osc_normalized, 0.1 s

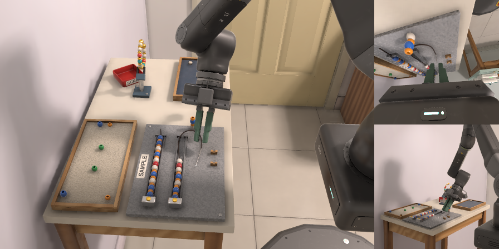R 457 -63 41, 11 64 -76, -98 17 0, 10. Base. Camera 443 575 637, 6 -75 -66, -100 -7 0

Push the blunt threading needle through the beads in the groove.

[0.002, -0.004, -0.029, 0.029, 0.001, 0.001, 0.82, 0.000, 0.000, 0.000]
